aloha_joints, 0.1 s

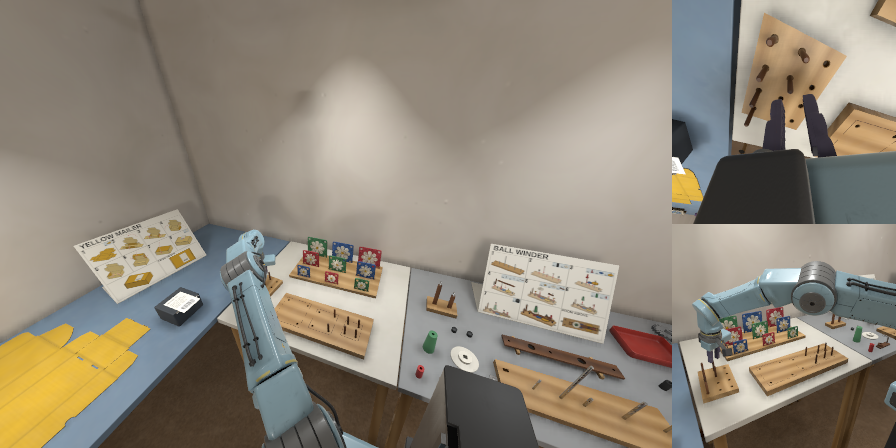R joints 37 74 -25 43 7 68 -14, 575 -530 106, 8 -14 -99, -86 -50 0, 20. Torso joints 583. Base. Camera -29 99 816, 30 -82 -50, -94 -34 0
[0.650, 1.298, -0.441, 0.744, 0.121, 1.180, -0.239, 0.27, 0.583, 0.000, 0.000, 0.000]

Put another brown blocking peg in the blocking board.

[0.653, 1.317, -0.437, 0.736, 0.130, 1.154, -0.233, 0.28, 0.583, 0.000, 0.000, 0.000]
